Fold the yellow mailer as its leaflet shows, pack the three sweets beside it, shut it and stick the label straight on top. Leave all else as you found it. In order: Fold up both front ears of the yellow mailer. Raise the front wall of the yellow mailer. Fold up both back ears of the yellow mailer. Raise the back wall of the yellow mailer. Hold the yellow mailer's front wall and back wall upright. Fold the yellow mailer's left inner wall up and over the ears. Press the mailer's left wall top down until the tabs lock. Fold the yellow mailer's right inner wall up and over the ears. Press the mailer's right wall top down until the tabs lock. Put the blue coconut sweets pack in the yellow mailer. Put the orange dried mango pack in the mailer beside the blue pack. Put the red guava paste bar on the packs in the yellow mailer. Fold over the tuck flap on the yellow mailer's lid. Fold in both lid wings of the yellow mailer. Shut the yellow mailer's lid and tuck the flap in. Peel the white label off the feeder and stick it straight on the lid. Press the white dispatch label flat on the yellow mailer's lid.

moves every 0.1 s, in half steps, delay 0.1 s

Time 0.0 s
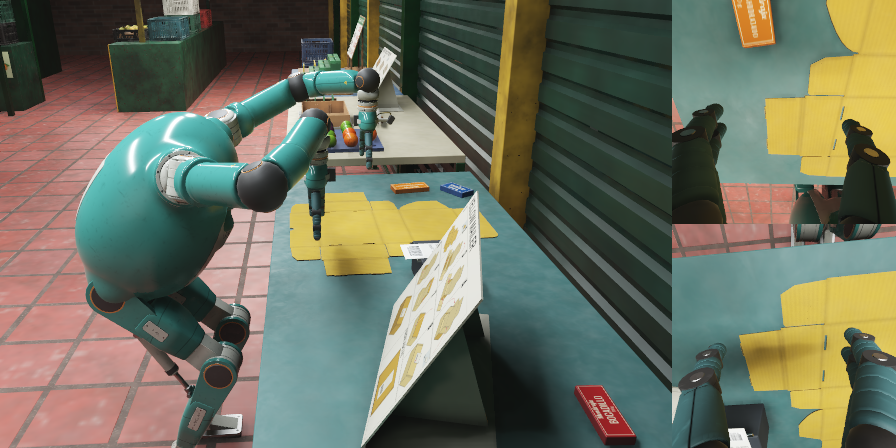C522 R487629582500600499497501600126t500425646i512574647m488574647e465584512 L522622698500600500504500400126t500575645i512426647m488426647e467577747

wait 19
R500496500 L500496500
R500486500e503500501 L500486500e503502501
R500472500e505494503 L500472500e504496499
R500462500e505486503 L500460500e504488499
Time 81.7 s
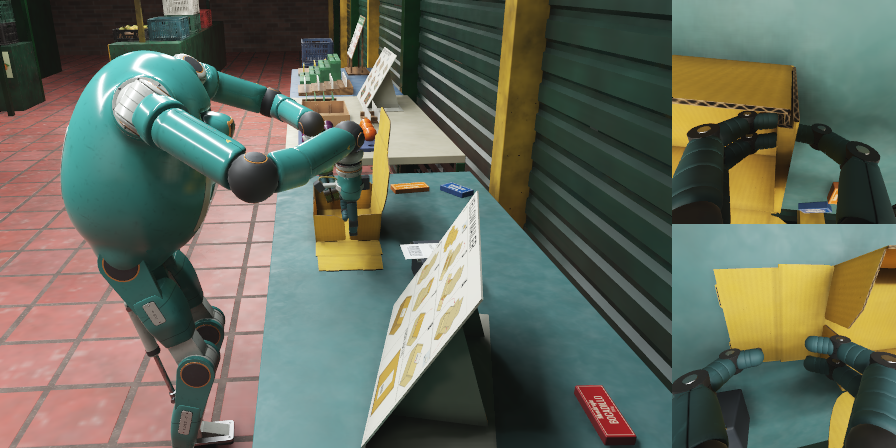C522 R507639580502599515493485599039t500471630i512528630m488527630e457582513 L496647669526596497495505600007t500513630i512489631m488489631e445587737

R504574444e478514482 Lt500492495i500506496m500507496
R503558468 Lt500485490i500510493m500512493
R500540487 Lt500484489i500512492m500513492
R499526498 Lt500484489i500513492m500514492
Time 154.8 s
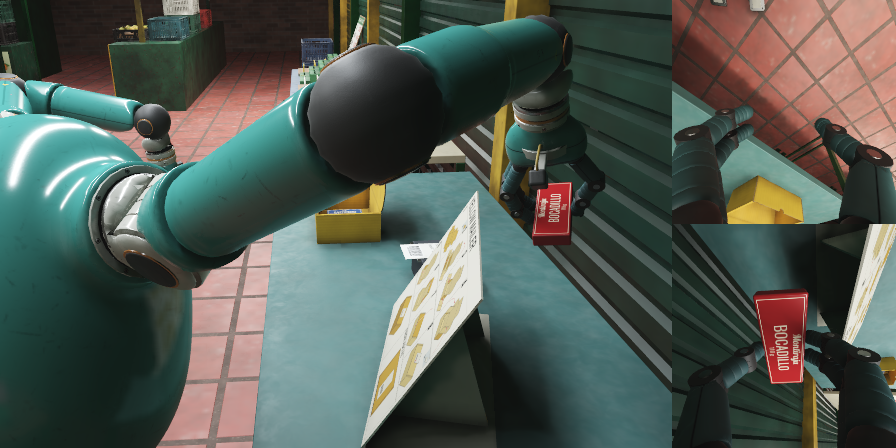C522 R569566434532588535409517538040t500471645i512528646m488528646e503518355 L411619559510599510428500569069t500544646i512458647m488458647e332549560

B507524485
B508526485
B508527484
B509528483
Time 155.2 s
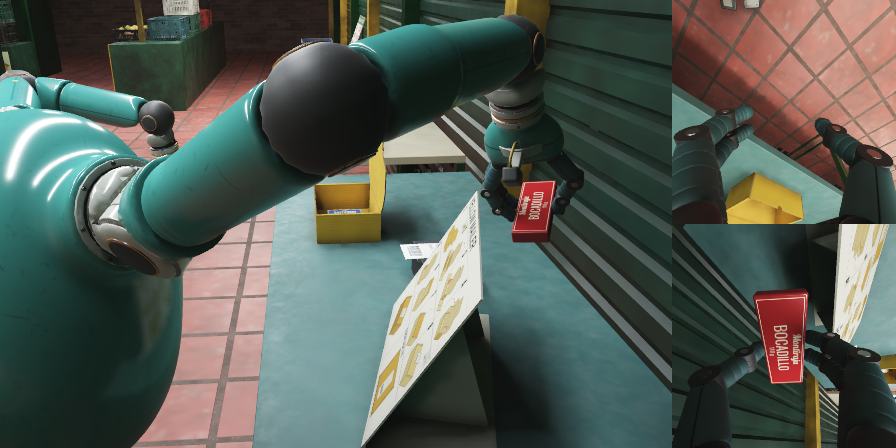C522 R564566436533588533411517542040t500471645i512528646m488528646e497518359 L411619567510599510430500572069t500544646i512458647m488458647e332549570

B509530482
B509531482
B510532481
B510533481
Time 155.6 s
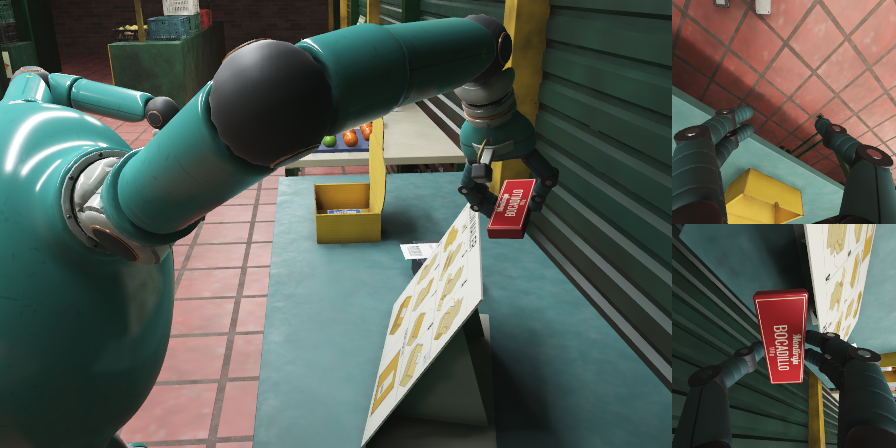C522 R556566440535588531413518547040t500471645i512528646m488528646e483518368 L412619580511599509435500576069t500544646i512458647m488458647e333549589

B510534480
B511535479
B512536479
B511537479
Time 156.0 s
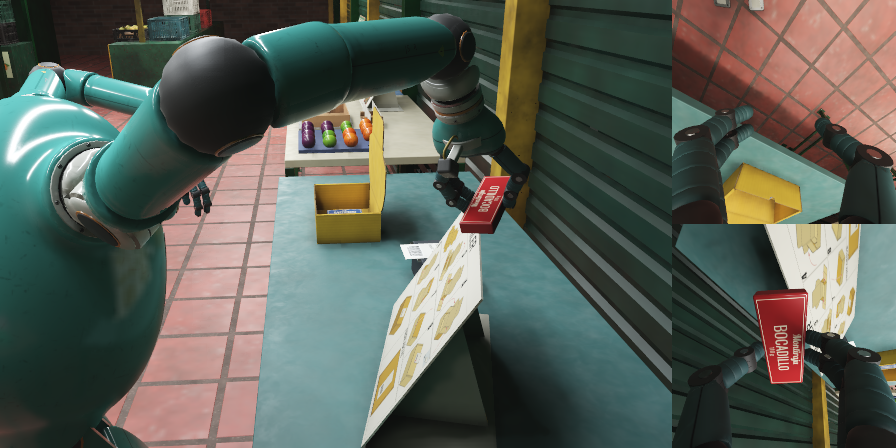C522 R549566444537588529416518552040t500471645i512528646m488528646e471518377 L413619593511599509440500580069t500544646i512458647m488458647e335549607

B511538478
B512539477
B513539477
B512539477
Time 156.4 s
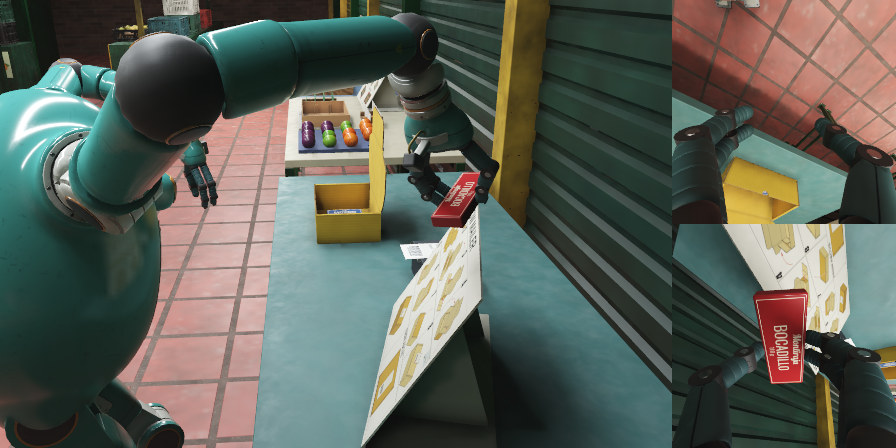C522 R540566450539588527420518558040t500471645i512528646m488528646e459518388 L415619607512599508445500584069t500544646i512458647m488458647e338549627

B512540476
B513541476
B513540476
B513541476
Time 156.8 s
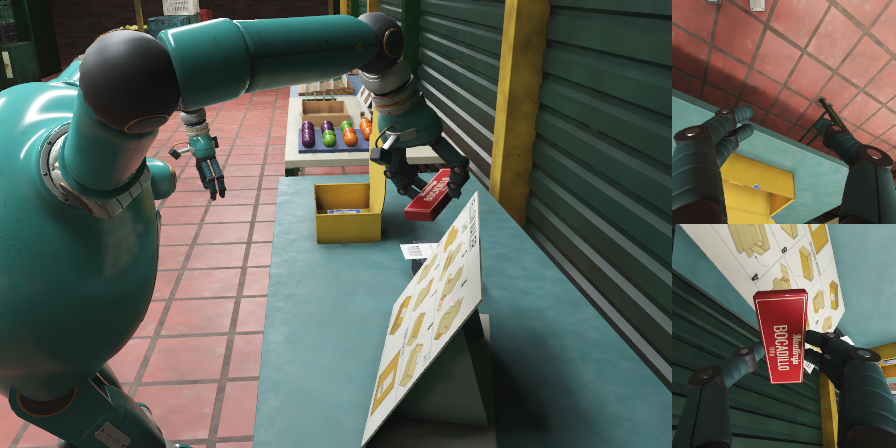C522 R532566456540588524424518563040t500471645i512528646m488528646e447518400 L419619622512599507451500587069t500544646i512458647m488458647e344549647

B513541475
B513541475
B512541476
B512542476
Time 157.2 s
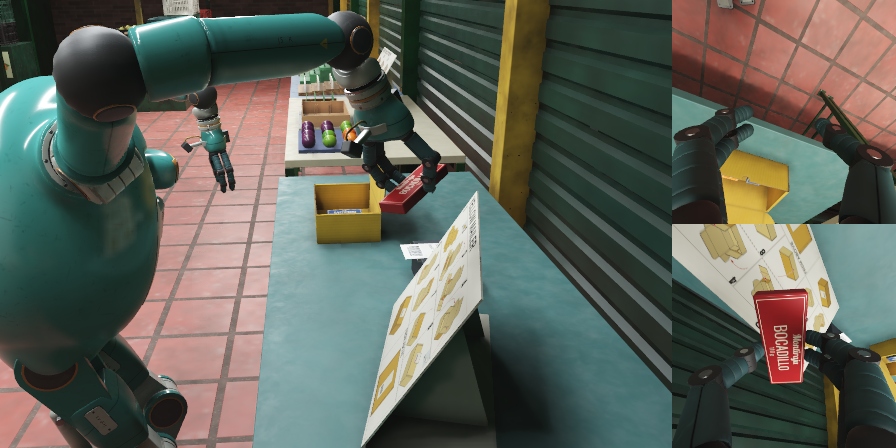C522 R525566463542588521429518568040t500471645i512528646m488528646e435518414 L424619636513599506458500591069t500544646i512458647m488458647e350549667

B513541476
B513541476
B513540476
B513540476
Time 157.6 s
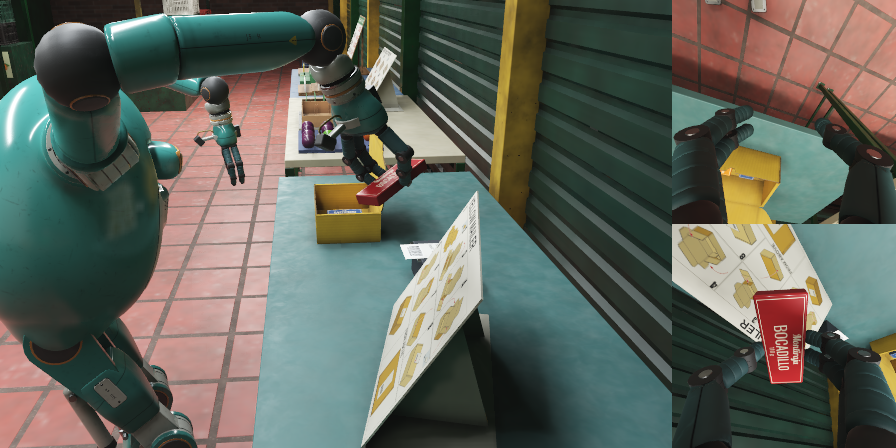C522 R518566470543588518434518573040t500471645i512528646m488528646e424518428 L429619651513599505464500593069t500544646i512458647m488458647e358549687

B512540476
B512539477
B512538477
B512538478
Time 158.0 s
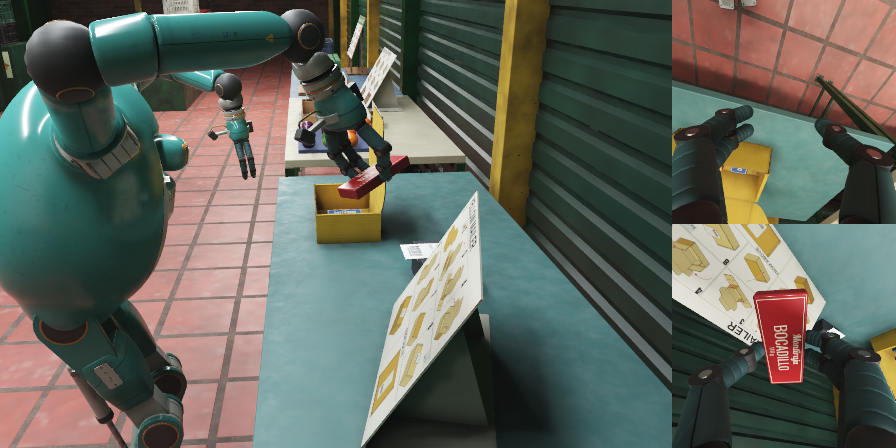C522 R511566478545588515440518578040t500471645i512528646m488528646e415518442 L436619664514599504471500596069t500544646i512458647m488458647e368549705

B511538478
B511537478
B511535479
B511535480
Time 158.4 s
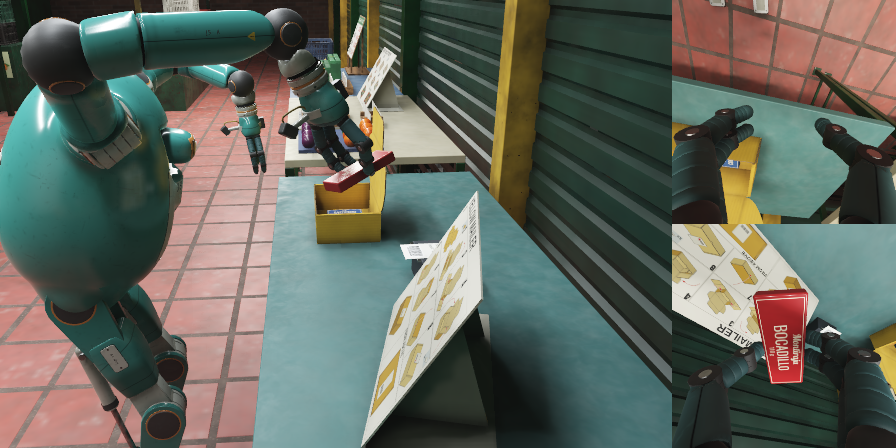C522 R505566486545588512445518582040t500471645i512528646m488528646e408518456 L443619676514599503477500597069t500544646i512458647m488458647e377549721

B510534480
B510532481
B510531481
B509530482
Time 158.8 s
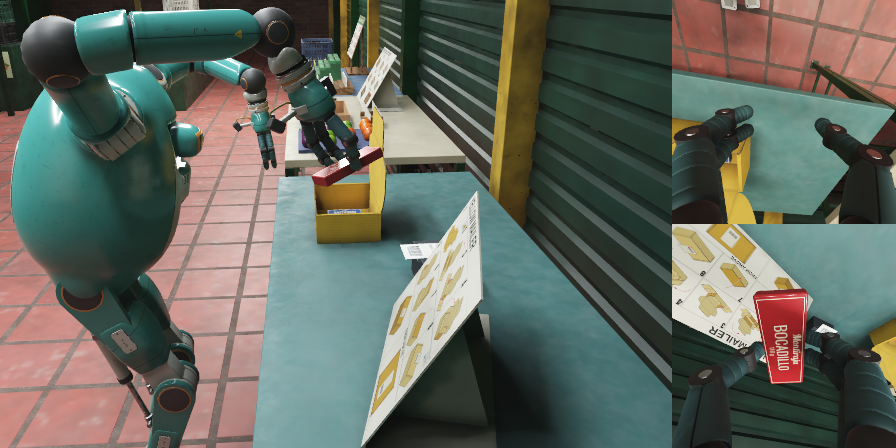C522 R501566493546588509450518585040t500471645i512528646m488528646e402518469 L449619687514599502483500599069t500544646i512458647m488458647e387549735

B509529483
B508528484
B508527484
B508525485
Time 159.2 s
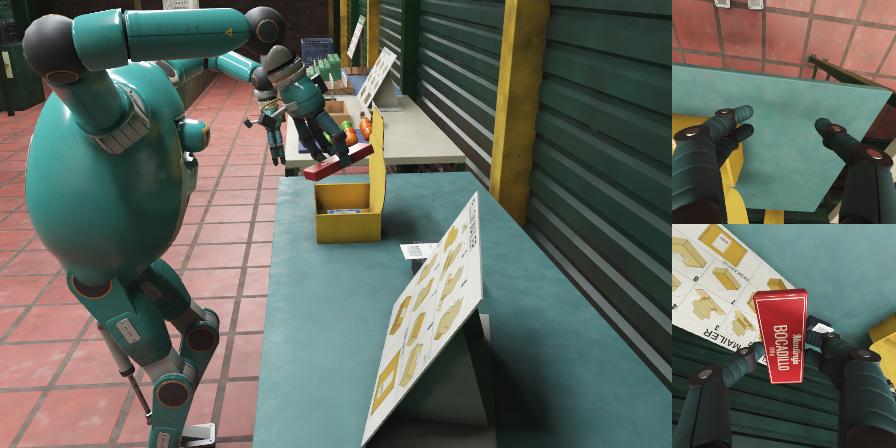C522 R498566498546588507454518587040t500471645i512528646m488528646e398518477 L455619695514599502488500599069t500544646i512458647m488458647e393549744

B507524486
B506522487
B506521488
B506519489
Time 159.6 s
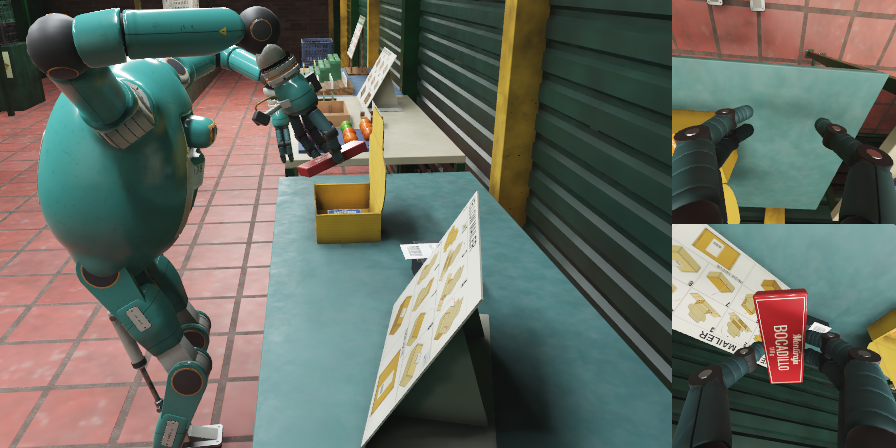C522 R495566504547588505458518589040t500471645i512528646m488528646e394518489 L461619702514599501492500600069t500544646i512458647m488458647e403549756

B505517490
B505515491
B504514492
B504513492
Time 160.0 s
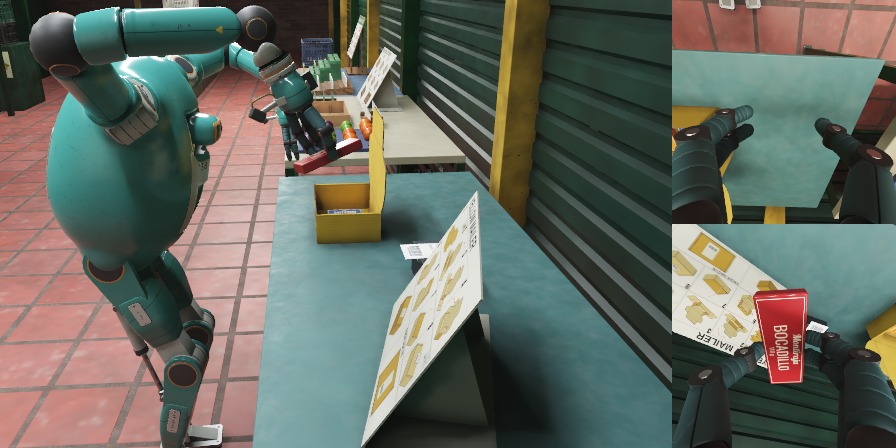C522 R493566508547588503461518590040t500471645i512528646m488528646e392518495 L466619707514599501495500600069t500544646i512458647m488458647e408549762

B503511494
B503509495
B502507496
B501505497
